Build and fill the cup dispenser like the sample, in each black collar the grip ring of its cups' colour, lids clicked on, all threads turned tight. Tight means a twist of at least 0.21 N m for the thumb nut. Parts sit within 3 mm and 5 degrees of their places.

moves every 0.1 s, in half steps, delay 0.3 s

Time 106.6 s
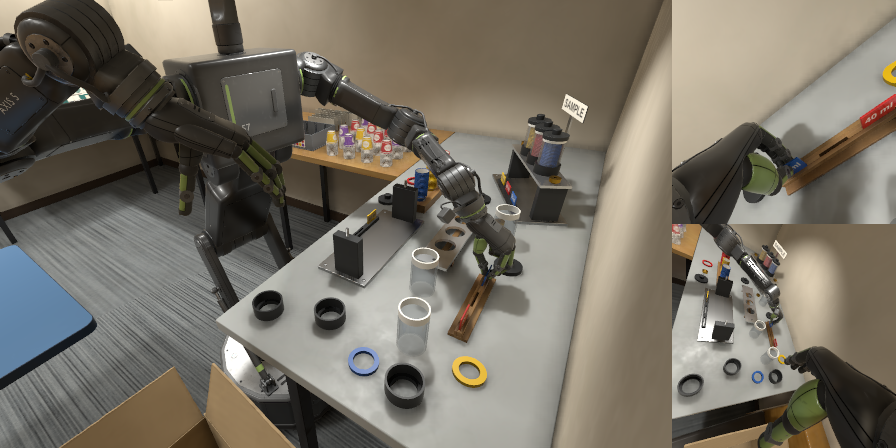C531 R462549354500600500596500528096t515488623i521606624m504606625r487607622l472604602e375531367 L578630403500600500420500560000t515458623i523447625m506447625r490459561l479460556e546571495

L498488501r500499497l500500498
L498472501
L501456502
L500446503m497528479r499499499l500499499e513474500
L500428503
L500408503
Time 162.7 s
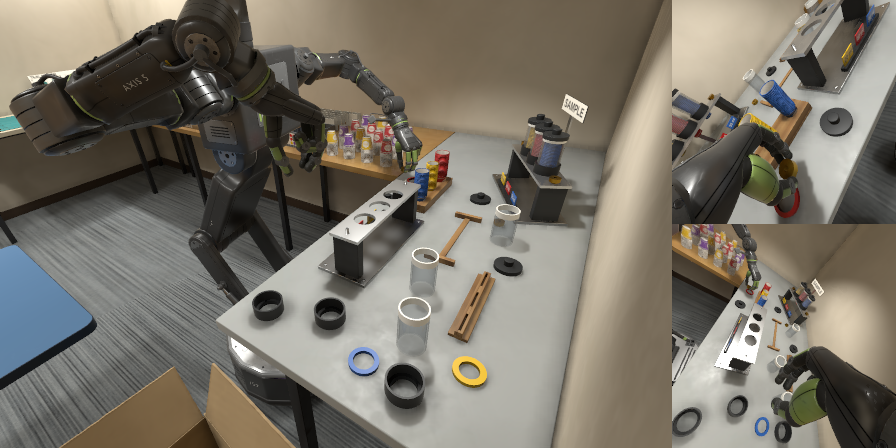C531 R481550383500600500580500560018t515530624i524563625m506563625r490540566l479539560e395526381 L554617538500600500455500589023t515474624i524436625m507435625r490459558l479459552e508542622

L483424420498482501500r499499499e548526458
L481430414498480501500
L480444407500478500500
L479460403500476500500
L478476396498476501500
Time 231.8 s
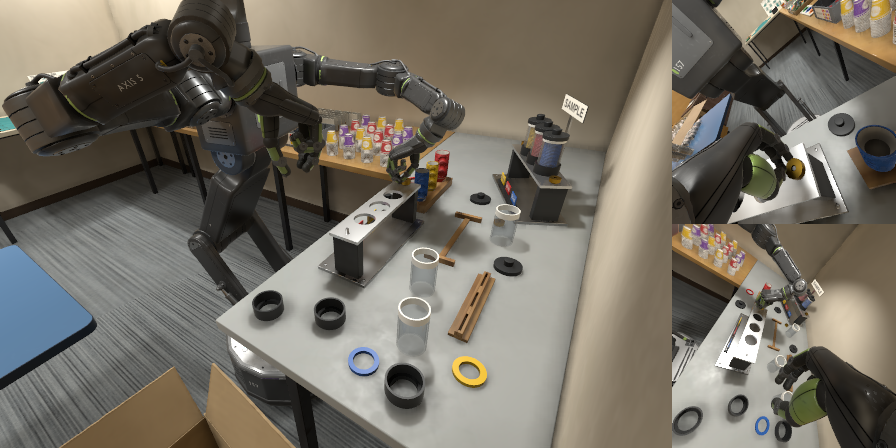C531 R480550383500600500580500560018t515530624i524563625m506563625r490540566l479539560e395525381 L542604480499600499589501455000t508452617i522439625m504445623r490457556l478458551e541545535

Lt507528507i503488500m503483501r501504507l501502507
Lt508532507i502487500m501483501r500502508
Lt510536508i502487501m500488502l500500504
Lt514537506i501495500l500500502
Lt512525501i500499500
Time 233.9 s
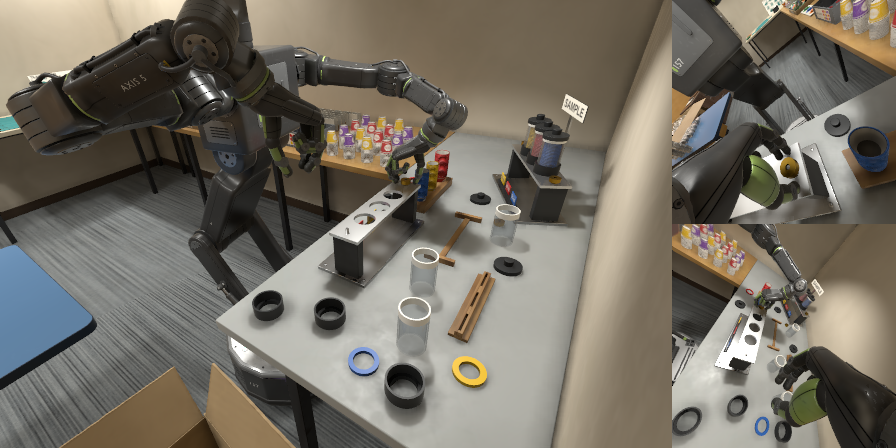C531 R481550383500600501580500560018t515530624i524563625m506563625r490540566l479539560e394526381 L544604481500600500592500460040t515481624i524426625m506426626r490460566l479461559e541545537

L498498501500470500500
L500498503500452500500
L500498503498430501500
L500498503497422500500
L499498506500426500500e503498570
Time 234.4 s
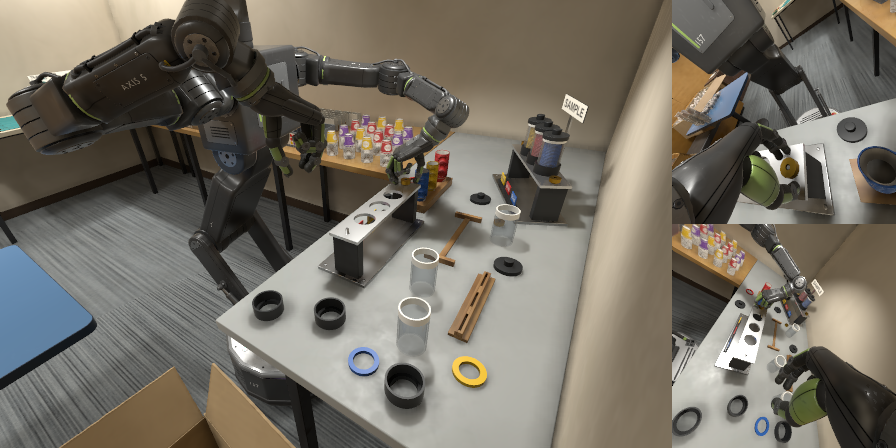C531 R481550383500600501580500560018t515530624i524563625m506563625r490540566l479539560e394526381 L544604481500600501599500488040t515481624i524426625m506426626r490460566l479461559e543545544

L498496504500454500500
L498496501
hold
hold
Lt500495500i500505500m500506500
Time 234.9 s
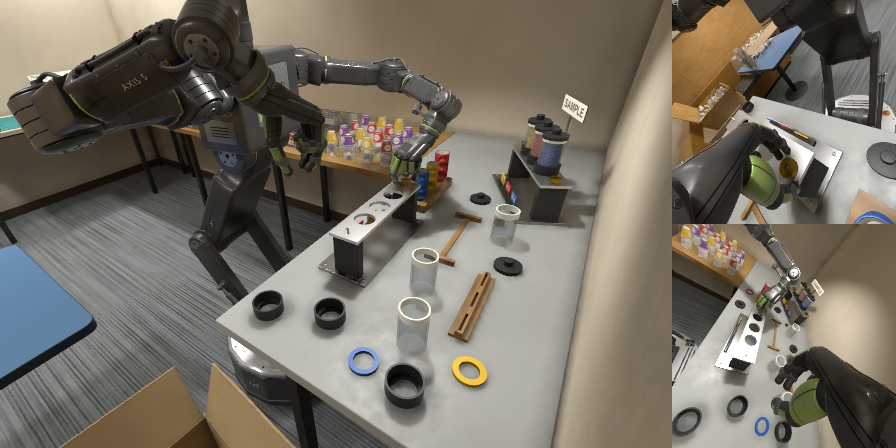C531 R481550383500600500580500560018t515530624i524563625m506563625r490540566l479539560e394526381 L544604481500600501591500542040t515481624i524426625m506426626r490460566l479461559e543545557

hold
Li500505500m500506500
Lt500496500i500505500m500506500
Lt500496500i500505500m500506500
Lt500496500i500505500m500506500
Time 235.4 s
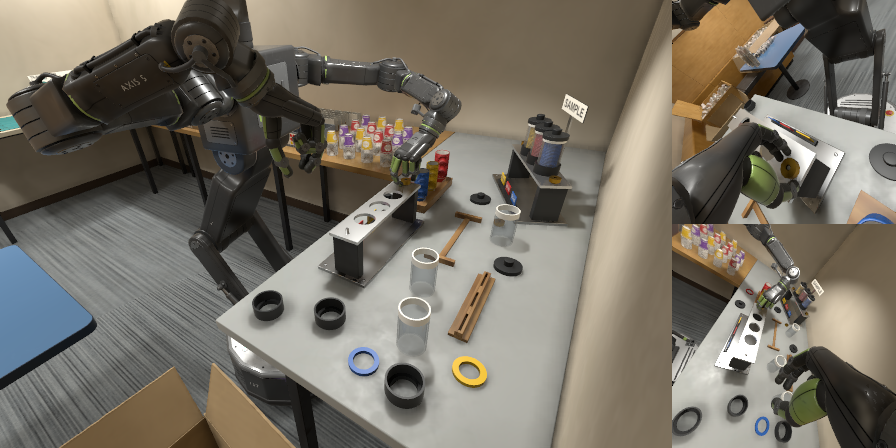C531 R481550383500600501580500560018t515530624i524563625m506563625r490540566l479539560e394526381 L544604481500600500591500542033t515477625i524429625m506430626r490460566l479461559e543546558

Lt499500500i500503500m500503500
Lt501484496i499507498m500507497r500500499l500500499
Lt503469489i498514495m499514493r500500497l500500497
Lt505458480i497520492m499519489
Lt505460481m499519490r500500497
Lt505460481i496520492m500520490r500500497l501499498
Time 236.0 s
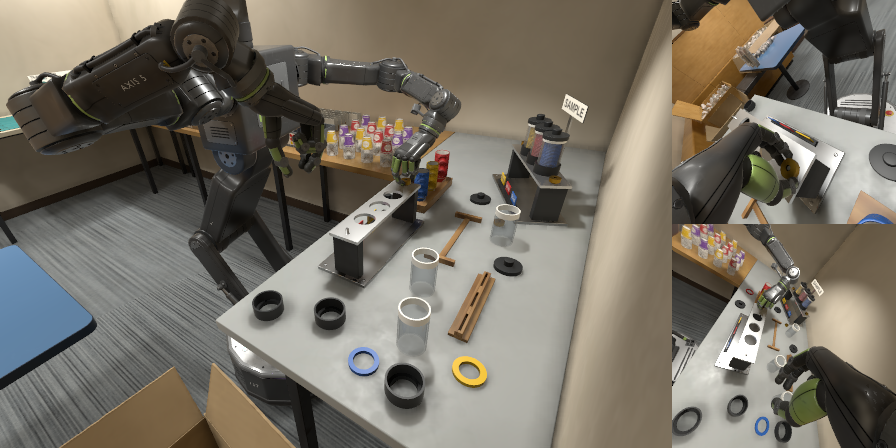C531 R481550383500600501580500560018t515530624i524563625m506563625r490540566l479539560e394526381 L544604481500600500591500542021t515473624i524435625m506437626r490460565l479461558e543546557

Li496521492l501499498
Lr500500497l501499498
L498498504500502500500r500499497l500500498
L498498507500520500500
L498498507500538500500r500499497l500500498
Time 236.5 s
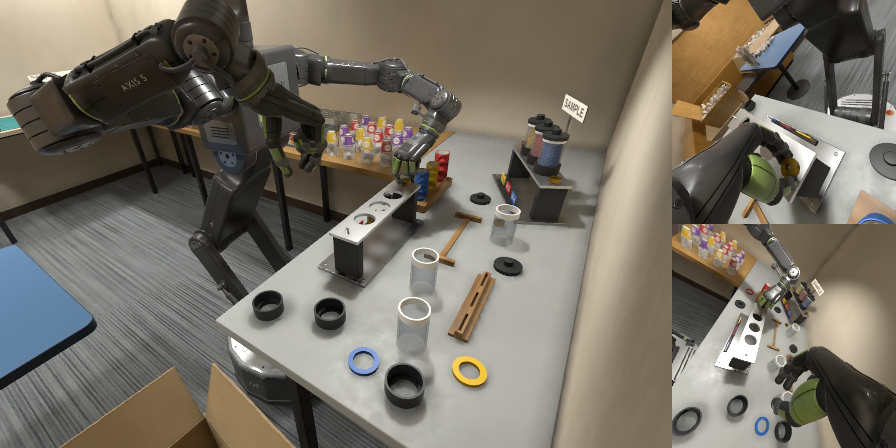C531 R481550383500600501580500560018t515530624i524563625m506563625r490540566l479539560e394526381 L544605480500600500591500542021t517472624i524436625m510437625r490460561l479460555e543546557

L498498507501548502500
L496498508501550502500
L496496508500550500500t498460481r500499499l500499499
L498496510500552500500e495492450
L499496511503552500500t492460481r500499499l500499499e492490452
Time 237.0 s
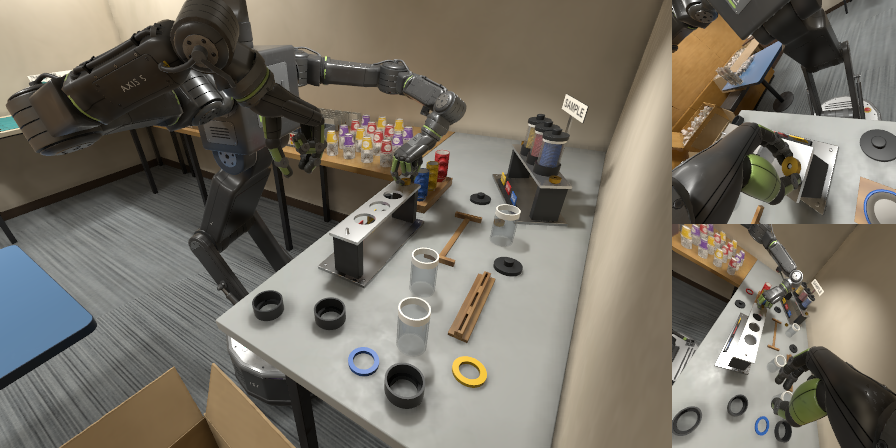C531 R481550383500600501580500560018t515530624i524563625m506563625r490540566l479539560e394526381 L544605480500600500599500517020t523472624i525435625m509439625r490459557l479460552e543546551

L500496513503550500500e491494455
L500496513502550499500t487460481m497515491r499499499e492490460
L503496513502548499500
L503496516503532500500
Lt506466484i497527490m498511495r500499500
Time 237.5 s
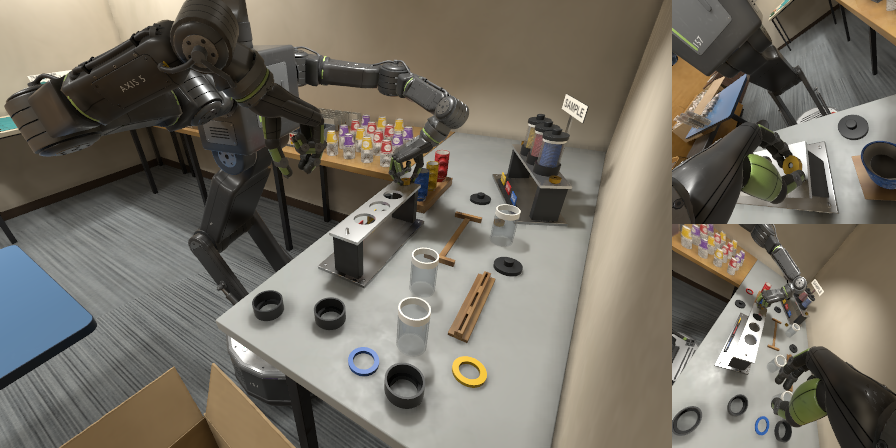C531 R481550383500600501580500560018t515530624i524563625m506563625r490540566l479539560e394526381 L543605479500600499596500473018t527472624i523435625m508442625r490458556l478458551e542545540

L512498514t511480490i497522491m498513494
Lt510483492i496520492m497516493
Li493517493m497517492
Lt510494498i497511496m496510495r500501502l500501501
L516500507500500497500t508515505i497498499m497496499r500502506l501502505
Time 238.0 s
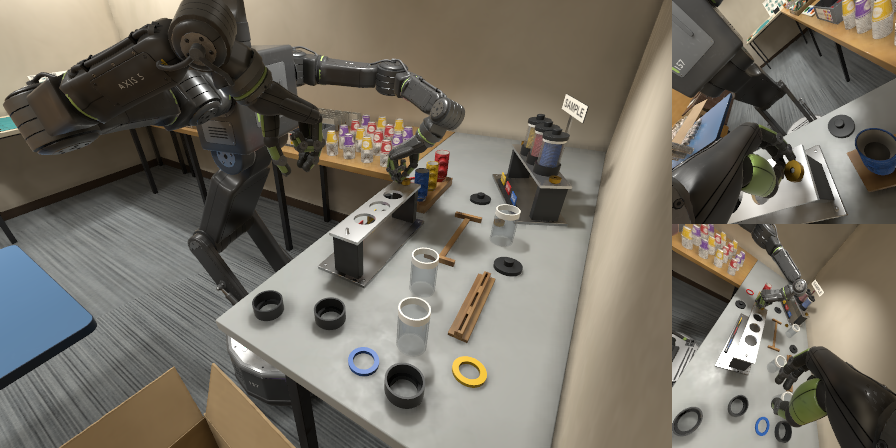C531 R480550384500600500580500560018t515530624i524563625m506563625r490540566l479539560e395525381 L542604481499600500590501456000t507448616i526442624m508445623r490457556l478458551e541544536

Lt506531508i498487501m498485501r500502505
L514500507t507536508i499485500m500484500r500502507l501501507
Lt509540509i499486501r500501505
Lt513541507i499495500m499495500l500501502
L508508506t515533503l500500501
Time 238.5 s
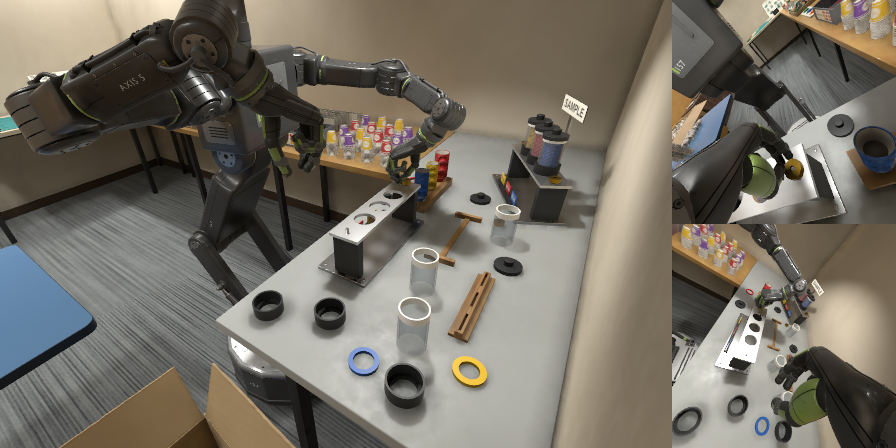C531 R480550383500600501580500560018t515530624i524563625m506563625r490540566l479539560e395525381 L542604480498600500589501455008t506454617i524430625m507431625r490459562l479461556e541544535

Lt503504500i500502500
Lt497490500
Lt495486500
hold
Lt499496500
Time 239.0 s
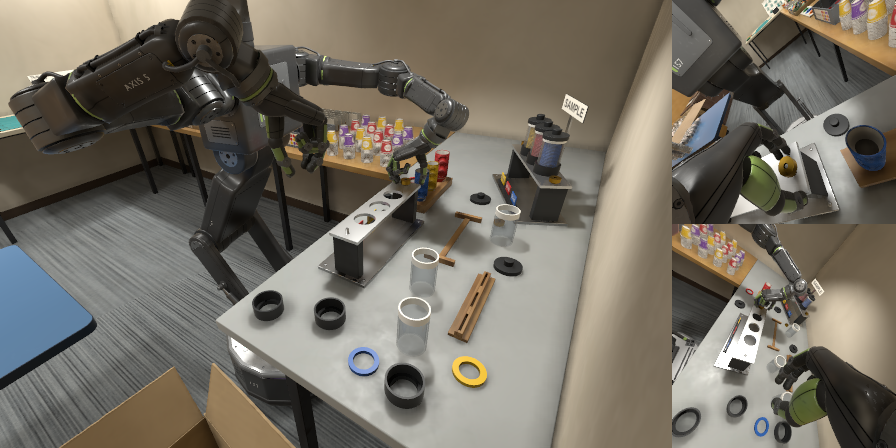C531 R481550383500600501580500560018t515530624i524563625m506563625r490540566l479539560e395525381 L544605481499600500590501456052t519493624i523425625m506426625r490460566l479461559e541544535

hold
hold
hold
hold
hold
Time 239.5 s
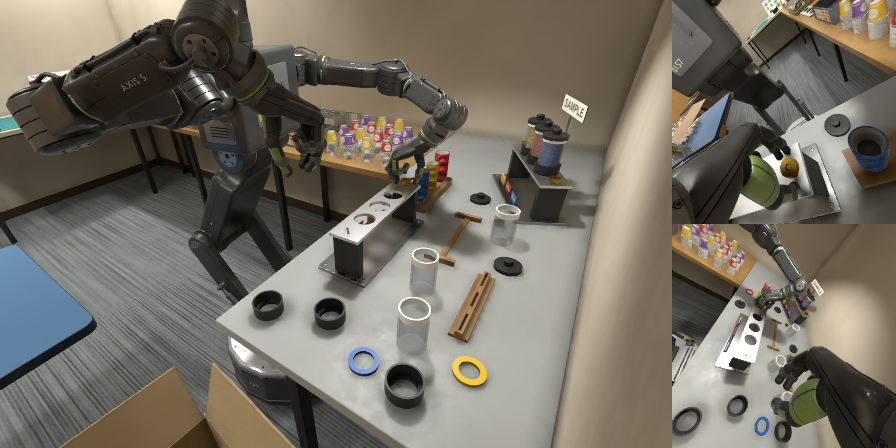C531 R481550383500600501580500560018t515530624i524563625m506563625r490540566l479539560e394525381 L544605481499600500590500456040t515481624i524426626m506426625r490460566l479461560e541544535

L500498503500490500500
L500498503500478500500
L501498504500472500500
L501498504500474500500
L500498503500474500500
L500498503500470500500
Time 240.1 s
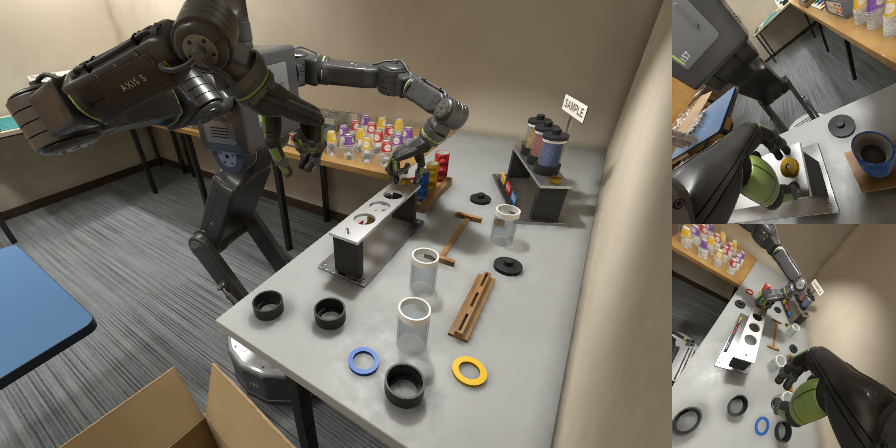C531 R481550383500600501580500560018t515530624i524563625m506563625r490540566l479539560e394526381 L544604481500600500594500465040t515481624i524426626m506426625r490460566l479461560e541544537

L498498504500452500500e506502539
L500498503499432498500
L501498504499422498500
L499498506498424501500e505500569
L498498504498452501500
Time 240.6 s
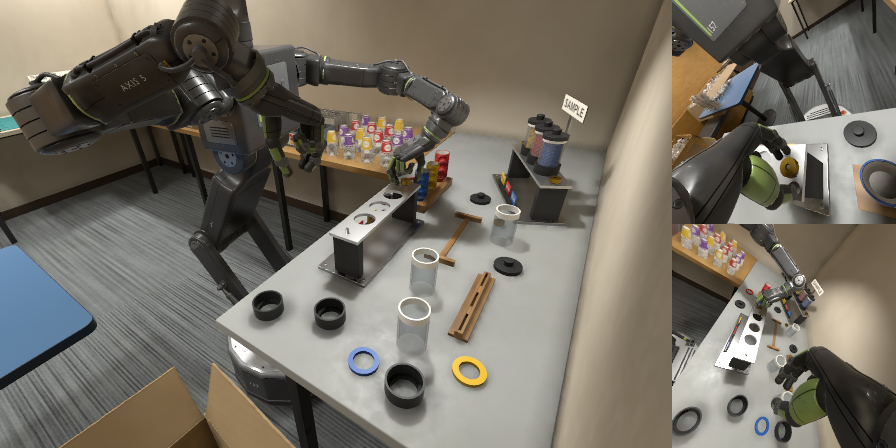C531 R481550383500600501580500560018t515530624i524563625m506563625r490540566l479539560e394525381 L544604481500600501600500500040t515481624i524426626m506426625r490460566l479461560e543546544

hold
hold
hold
Lt500495500i500505500m500505500
hold
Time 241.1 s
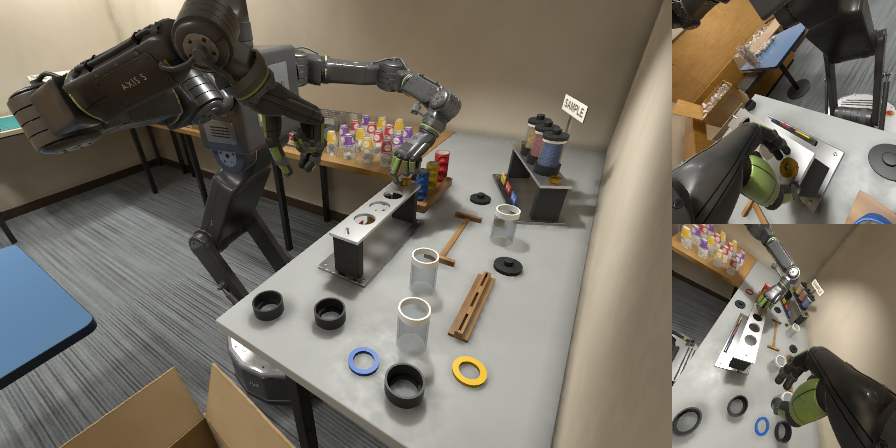C531 R481550383500600500580500560018t515530624i524563625m506563625r490540566l479539560e394526381 L544604481500600500590500543040t515481624i524426626m506426625r490460566l479461560e543545558

Lt500495500i500506500m500505500
Lt500496500i500506500m500505500
Lt500496500i500506500m500505500
Lt500496500i500501500m500505500
Lt500495500m500505500
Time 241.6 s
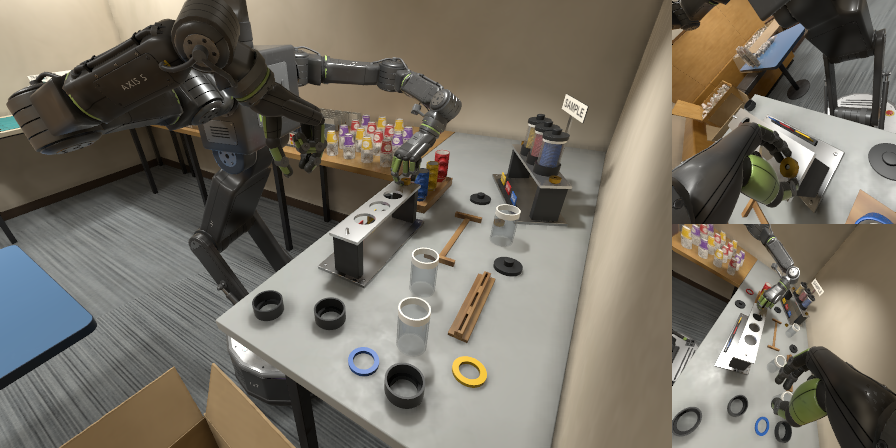C531 R481550383500600500580500560018t515530624i524563625m506563625r490540566l479539560e394525381 L544605481500600500591500542028t515476624i524432626m506432625r490460566l479461560e543545558

Lt500492498i499506498m500503498
Lt502477492i498515495m500510495r500499498l500500498
Lt503471488i498518494m499514493r500500497l501500497
Lt503472489
Lt503472489i497518494r500500497l501499497
Lt504470488i497519494m500515494r500500497
Lt504466486i496520493m500517493l500500498
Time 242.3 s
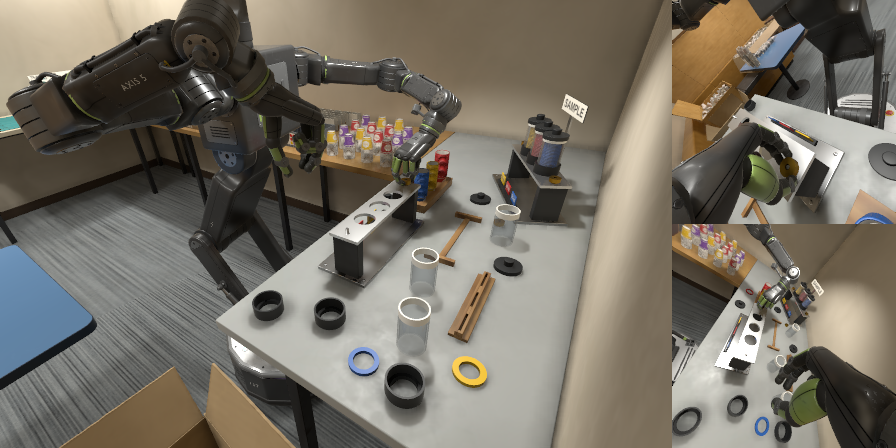C531 R481550383500600501580500560018t515530624i524563625m506563625r490540566l479539560e394525381 L544605481500600500591500542021t515471624i524434625m506436625r490460564l479461557e543546558

L498498501500502500500t505463483i496522492m500518492r500500497l500500498
L498498501500520500500t506461482i496522492m500519491l500500498
L498498501500538500500m500518491r500499497l500499498
L498498501500546500500l500499498
L498498504500548500500
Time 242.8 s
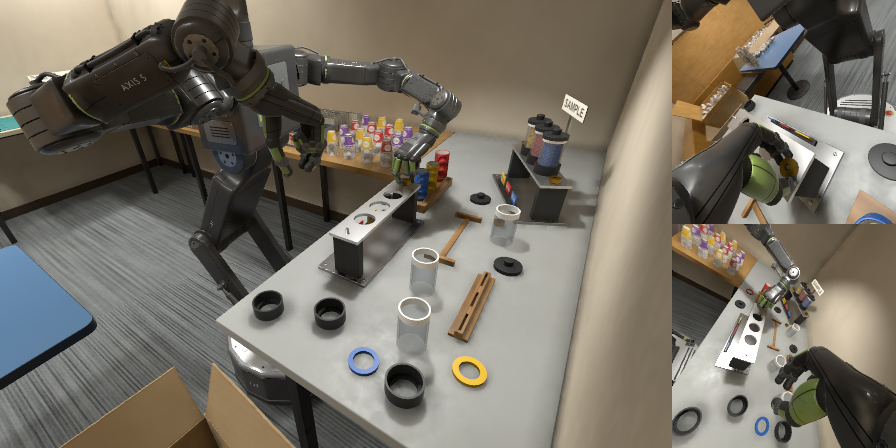C531 R481550383500600501580500560018t515530624i524563625m506563625r490540566l479539560e394525381 L544605481500600500592500540020t515471624i524435625m506437625r490460560l479460554e543546556

L498498507500550500500t499462482i496524491r500499499
L498498510500548500500
L498498510502548499500t493462481m499515492r500499499l500499499e494490455
L499496511502550499500e494486453
L500496510502550499500t489463482m500512493r499499499
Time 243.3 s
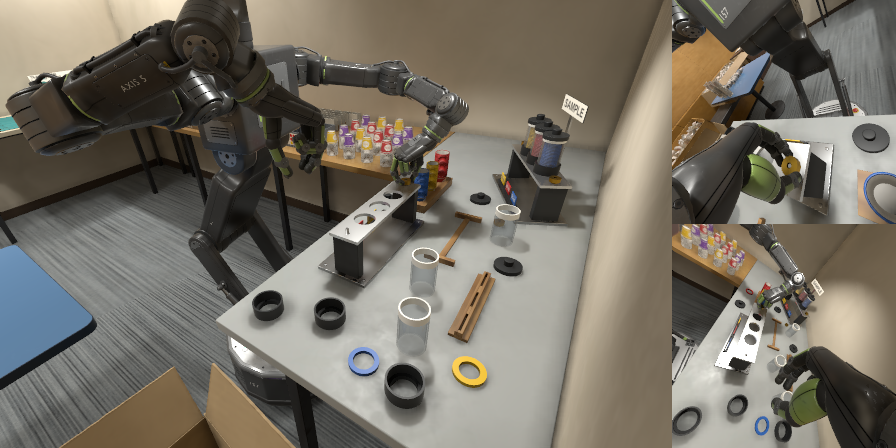C531 R481550383500600501580500560018t515530624i524563625m506563625r490540566l479539560e394526381 L544605480499600499600501499019t525471624i525434626m506439624r490459557l478459552e543546544

L500496510502548499500t487463483i494525490
L500496510502532499500t485465483i493526490
Lt482465483i494527489m501510494
hold
hold
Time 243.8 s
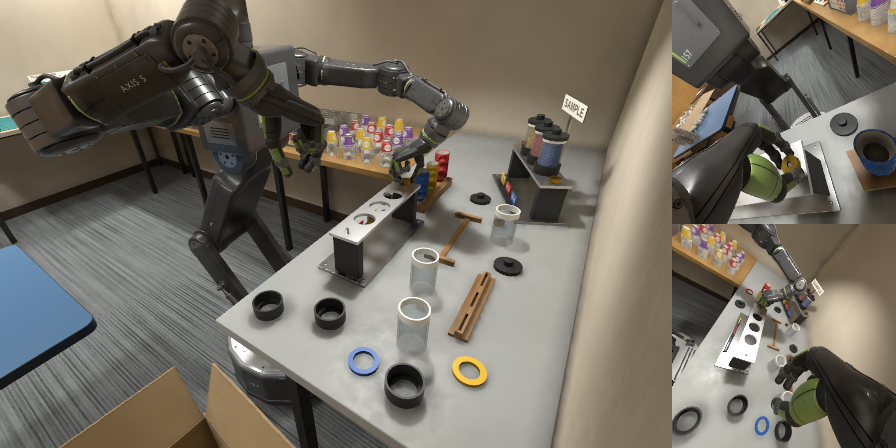C531 R481550383500600501580500560018t515530624i524563625m506563625r490540566l479539560e394526381 L544605480499600499592500461015t530468623i526433626m505443623r490458556l478458551e541545536

Lt508488496i500514496m500502499
L512496511t514516507i500494501m499499501
Lt511523509i500490502m499497501
Lt511524508i500489501m499496500
Lt512531508i500488500m499488501r500501502l500501501
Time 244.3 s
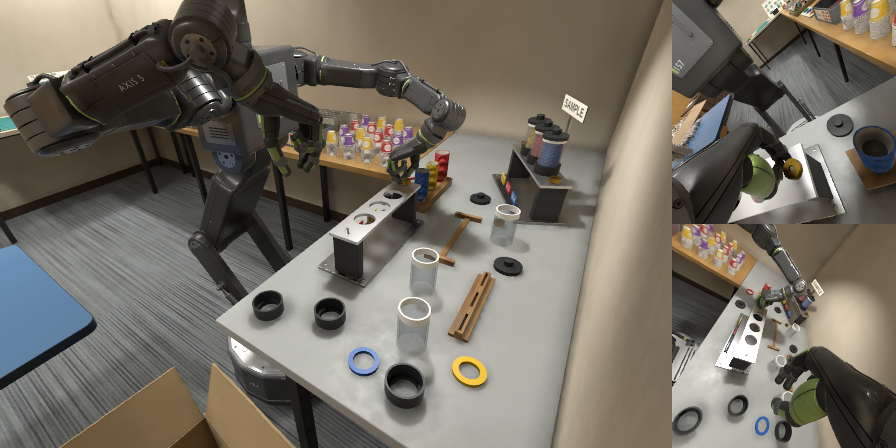C531 R480550383500600500580500560018t515530624i524563625m506563625r490540566l479539560e394526381 L542604480499600500589501455000t506448615i521439625m506443623r489457556l478458551e541545535

Lt515536507i502495499m500488501r501503503l501502505
Lt514541507m501490501r500502506l500501503
Lt517544507i502502500r500501504l501502506
Lt519537503i501501500m501498501r500500503
Lt501502501i501501500r500500502
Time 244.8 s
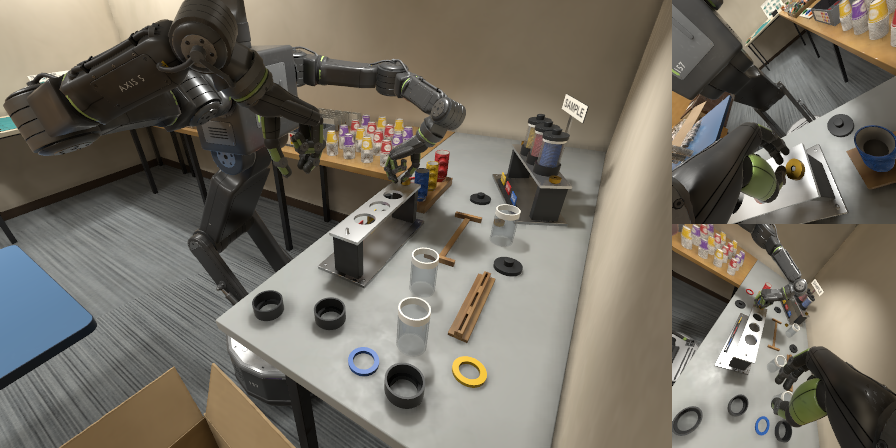C531 R480550383500600501580500560018t515530624i524563625m506563625r490540566l479539560e395525381 L541604480498600500589501454016t507458618i522424626m505430625r490460558l478460554e541544535

Lt493486500m500499500r500500502l500500502
Lt491482500r500500502
Lr500500502
Lt498495500r500500502
hold
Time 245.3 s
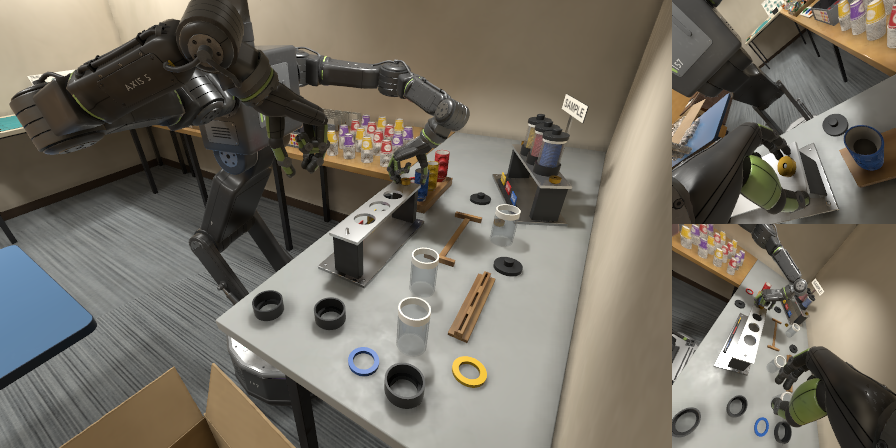C531 R481550383500600501580500560018t515530624i524563625m506563625r490540566l479539560e394526381 L544605481500600500590500456047t519489625i524426626m506426625r490460563l478461559e541544535

hold
hold
hold
hold
hold
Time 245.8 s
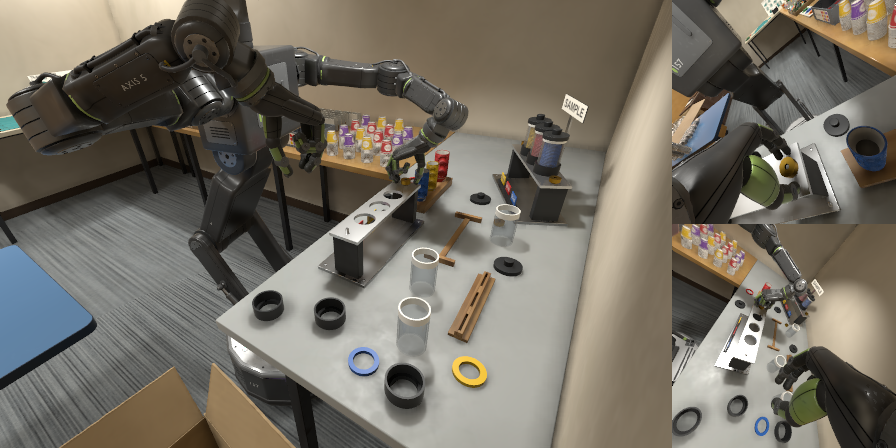C531 R481550383500600501580500560018t515530624i524563625m506563625r490540566l479539560e394526381 L544605481500600500590500456040t515481625i524426626m506426625r490460566l478461559e541544535

hold
L500498503500488500500
L500498503500478500500
L498498504500474500500
L497498503500474500500
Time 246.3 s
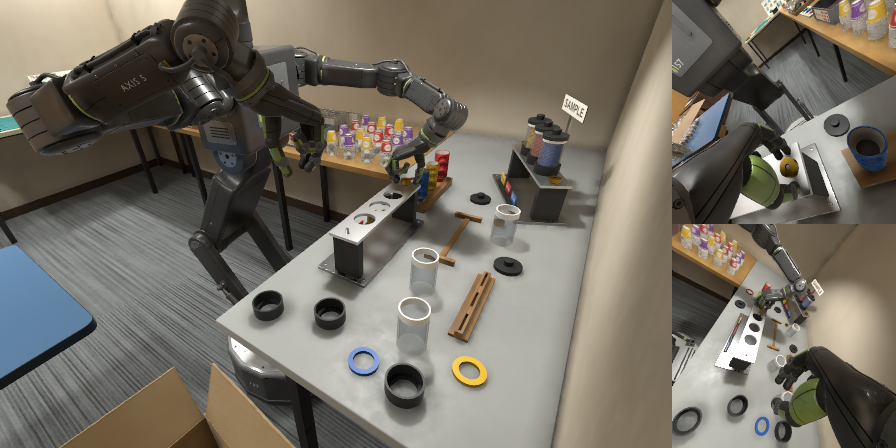C531 R481550383500600501580500560018t515530624i524563625m506563625r490540566l479539560e394526381 L544604481500600500590500456040t515481625i524426626m506426625r490460566l478461559e541544535

L497498503500474500500
L497498503500470500500
L500498503500450500500e506500539
L501498504499430498500
L501498504497422500500
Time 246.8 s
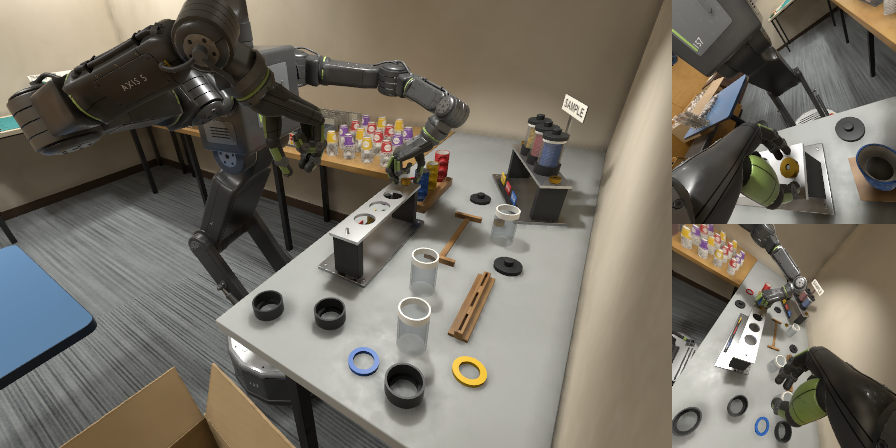C531 R481550383500600501580500560018t515530624i524563625m506563625r490540566l479539560e394526381 L544604481500600501598500480040t515481625i524426626m506426625r490460566l478461559e542545540

L498498504498426501500e504502567
L498498504498454501500
L498498501
L500498500500498500500
L500498500
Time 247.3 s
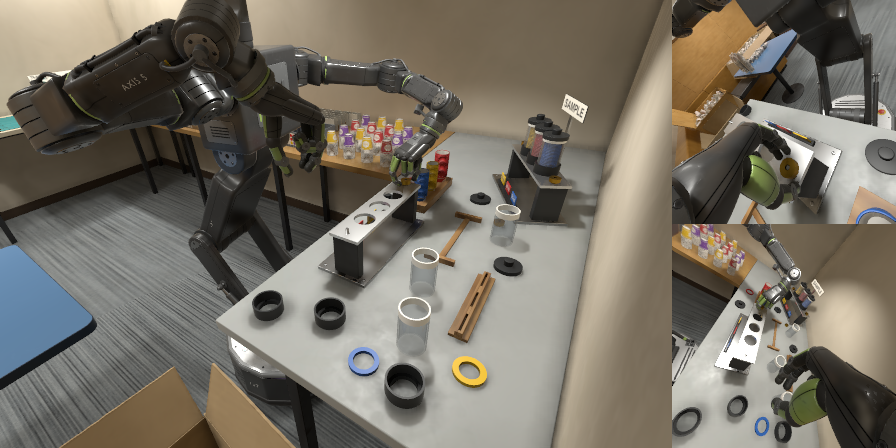C531 R481550383500600500580500560018t515530624i524563625m506563625r490540566l479539560e394525381 L544604481500600500591500542040t515481625i524426626m506426625r490460566l478461559e543546558

Lt500495500i500505500m500504500
hold
Lt500495500i500506500m500504500
L498498504t500495500i500506500m500504500
Lt499495500i500506500m500504500
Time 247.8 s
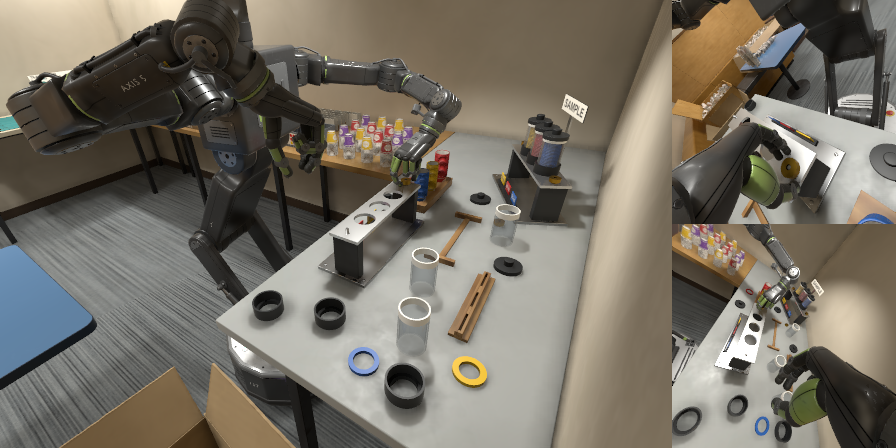C531 R481550383500600501580500560018t515530624i524563625m506563625r490540566l479539560e394526381 L544604481500600500590500543033t515478625i524429626m506429625r490460566l478461559e543546558

Lt499495500i500506500m500504500
Lt500500499i500501499m500504500
Lt500500499m500504500
Lm500504500
Lt500498500m501500500
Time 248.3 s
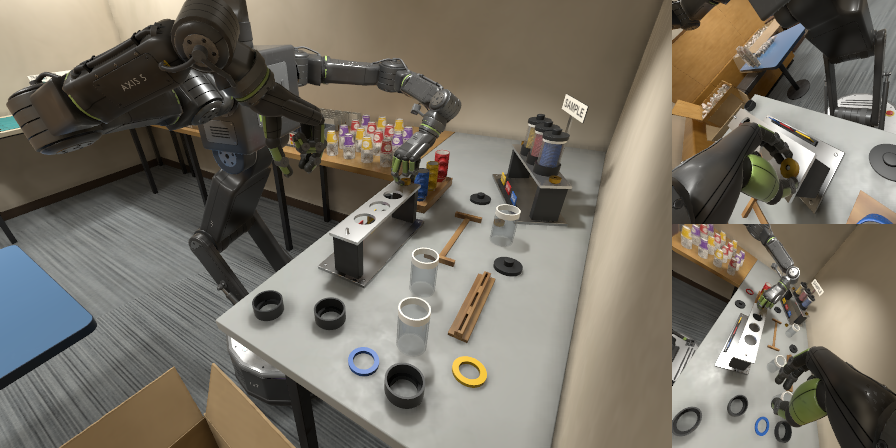C531 R481550383500600501580500560018t515530624i524563625m506563625r490540566l479539560e394526381 L544604481500600500590500543025t515474625i524434626m506435625r490460566l478461559e543546558

Lt501482496i499509498m500506497r500500499l501500499
Lt503468488i498516495m499513493r500500497l501500497
Lt505459481i497521492m499519490
Lm499518491r500500497
Li496521492m499519491r500500497l501499498
Ll501499498
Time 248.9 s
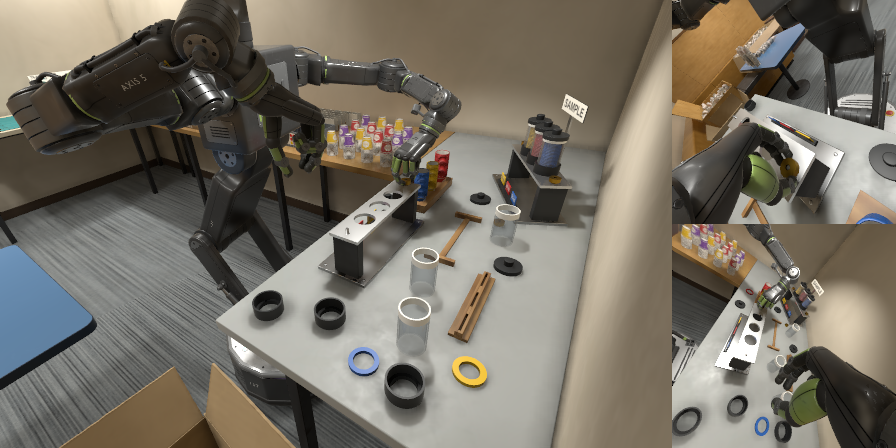C531 R481550383500600501580500560018t515530624i524563625m506563625r490540566l479539560e394525381 L544605481500600500590500543020t515471624i525435625m506437624r490460563l479461557e543546558

L497496503500504500500r500500497l500499498
L497498503500520500500
L497498503500538500500r500499497l500500498
L497498503500546500500
L497498503500548500500m501517492l500499498
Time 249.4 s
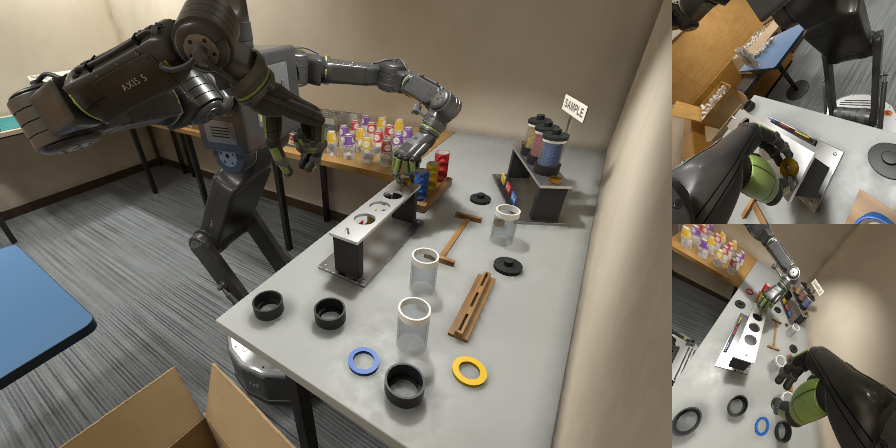C531 R481550383500600501580500560018t515530624i524563625m506563625r490540566l479539560e394526381 L544605481500600500592500540020t515471624i525435625m504437624r490460560l479460554e543546557

L495498504500550500500e496490451
L497498505500550500500t498462482i496522492r500499499
L496498508500550500500
L498496510502550499500t492462482i496523491m501513493l500499499
L498496510502550499500t489462482m501511494r499499499
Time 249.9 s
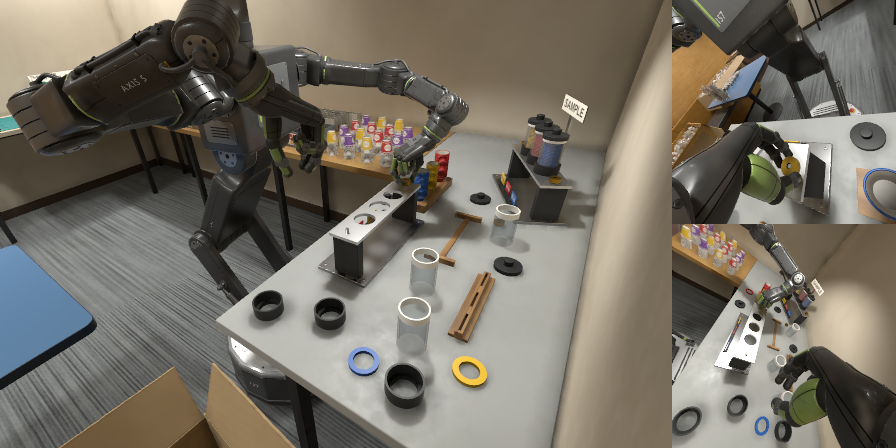C531 R481550383500600501580500560018t515530624i524563625m506563625r490540566l479539560e394526381 L544605480500600500600500499018t524471624i525435625m505441624r490459557l478459552e543546546

L499496511502548499500
L500496513502532499500t483463482i498525491r499498499
Lm500508495
Lt496465483i497526490m500505497
Lt512478489i496523491m499511495
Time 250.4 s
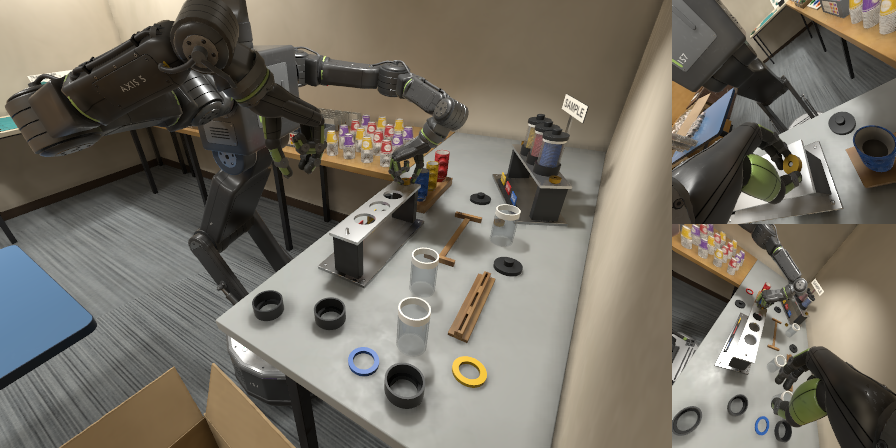C531 R481550383500600501580500560018t515530624i524563625m506563625r490540566l479539560e394526381 L543605479500600499591500458017t524470624i522433625m506444623r490458556l478458551e541545536

Lt511484492i497519492
Lt508496499i499510496m498510495r500501502l501501502
Lt506518507i498495500m498498499r501503506
Lt505533509i500486501m499488501r500502509l501503507
Lt505538510i501484501m500487501r500501507l500502504
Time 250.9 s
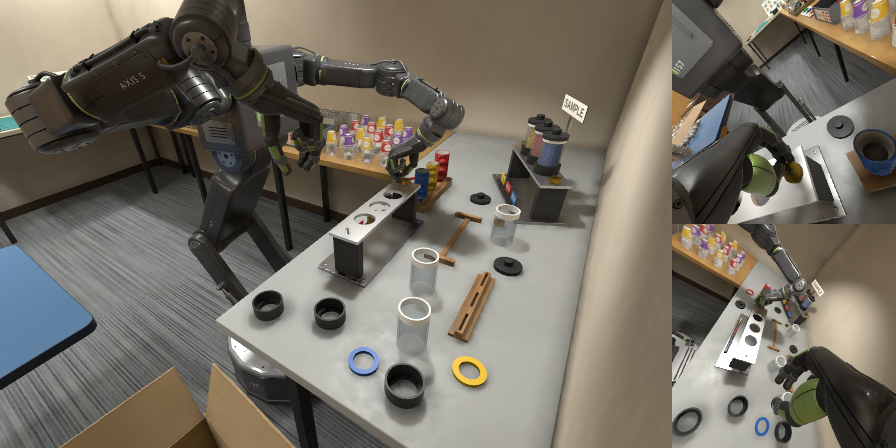C531 R480550384500600500580500560018t515530624i524563625m506563625r490540566l479539560e395525381 L542604481499600500589501455000t510445615i525442624m509440624r490457556l478458551e541545536

Lt505542509i500486501m499489501r500500504
Lt504539506i499495501r500500502l500500502
Lt503542505i499500500
Lt503543504
Lt503543503l501500502
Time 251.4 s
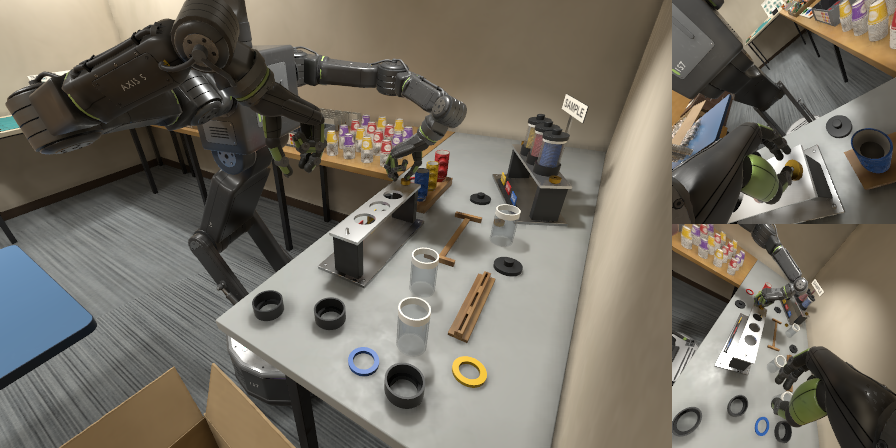C531 R481550383500600500580500560018t515530624i524563625m506563625r490540566l479539560e395525381 L543603481499600500589501455019t515460619i524425625m507427625r490459565l478461557e541544535

Lt503543502
Lt500513500
Lt498485501
L494496502500500500500t498478501
Lt497482500
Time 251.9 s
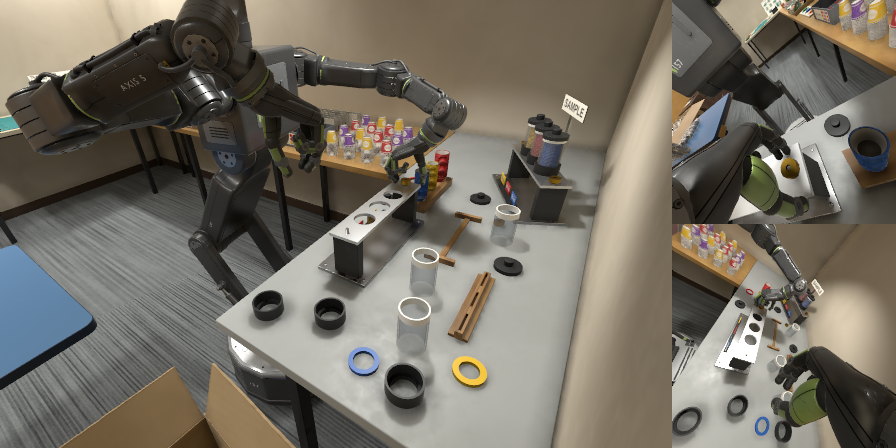C531 R482550383500600501580500560018t515530624i524563625m506563625r490540566l479539560e395525381 L544605481500600500590500456063t519504623i524426625m506426625r490459566l479461560e541545535

hold
hold
hold
hold
L498498504
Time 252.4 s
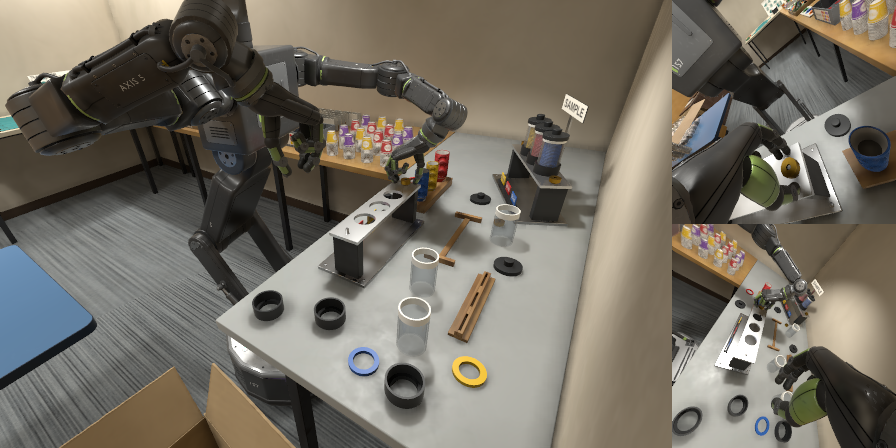C531 R480550383500600501580500560018t515530624i524563625m506563625r490540566l479539560e394526381 L544604481500600500590500456040t515481624i524426625m506426625r490459566l479461560e541545535

L498498504
hold
hold
hold
L500498503500488500500
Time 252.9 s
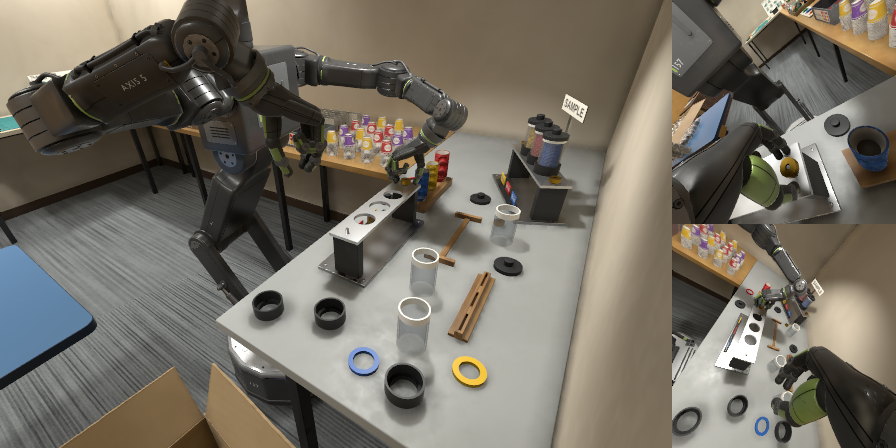C531 R481550383500600501580500560018t515530624i524563625m506563625r490540566l479539560e394526381 L544605481500600500590500456040t515481624i524426625m506426625r490459566l479461560e541545535

L500498503500478500500
L499498506500474500500
L498498504500474500500e504496515
L500498503499472498500
L500496503499470498500
L500498503498452501500
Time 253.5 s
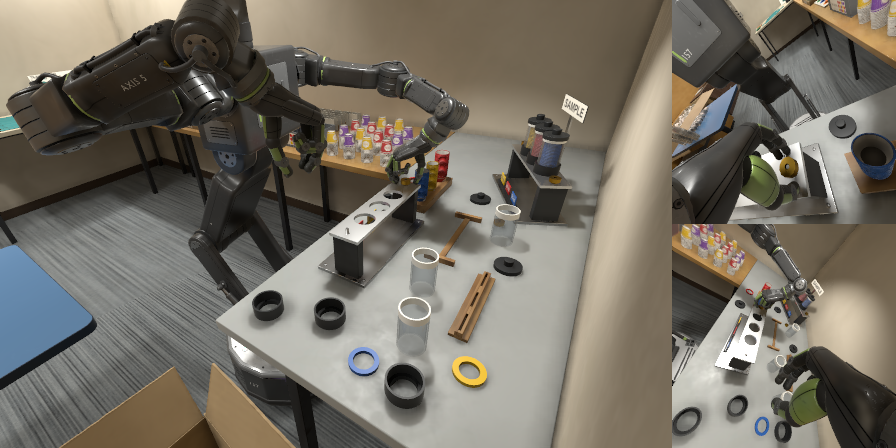C531 R481550383500600501580500560018t515530624i524563625m506563625r490540566l479539560e394526381 L544605481500600501595501467040t515481624i524426625m506426625r490459566l479461560e541546538

L500498503498432501500
L501498504500422500500e507504567
L500498503500426500500
L500498503498454501500
L497498503498482501500
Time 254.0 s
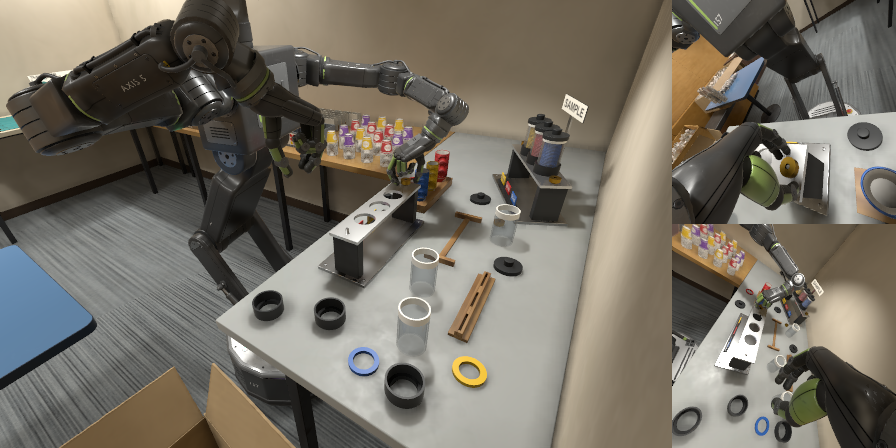C531 R481550383500600501580500560018t515530624i524563625m506563625r490540566l479539560e394526381 L544605481500600500599500516040t515481624i524426625m506426625r490459566l479461560e543546552

hold
hold
Lt500497500i500504500m500504500
hold
Lt500497500i500504500m500504500
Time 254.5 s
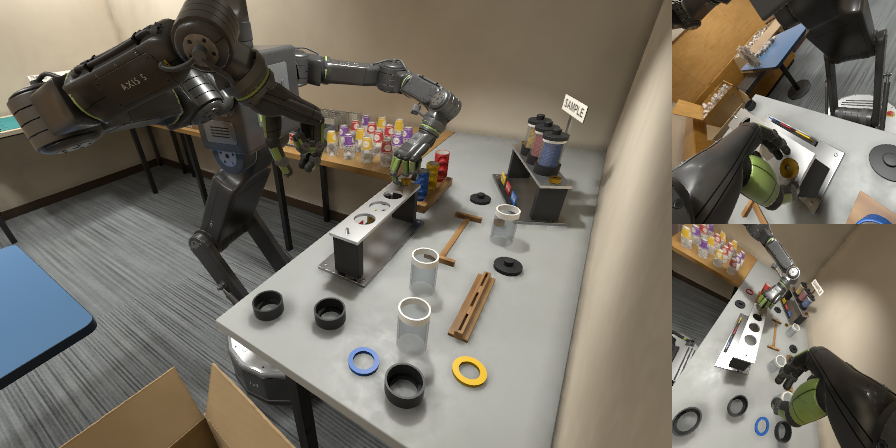C531 R481550383500600501580500560018t515530624i524563625m506563625r490540566l479539560e394526381 L544605481499600500590500543040t515481624i524426625m506426625r490459566l479461560e543547558

Lt500496500i500504500m500504500
L500498503i500504500m500504500
Lt500496500i500504500m500504500
Lt500496500i500504500m500504500
Lt500496500i500499500m500504500
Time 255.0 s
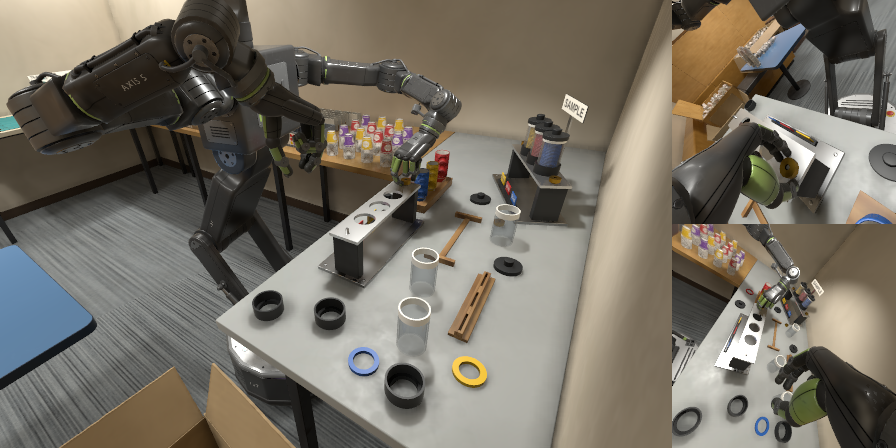C531 R481550383500600501580500560018t515530624i524563625m506563625r490540566l479539560e394526381 L544605481499600500590501543030t515477624i524432625m506431625r490459566l479461560e543547558

Lt500501500m500505500
Lt501493498i499505499m500503499
Lt502478493i499513497m500509496r500500498l500500498
Lt502475492i499514497m500511495r500500497
Lt503474491i498514496m500512495l501500497
Lt503472490i497515495m499513494r500500497
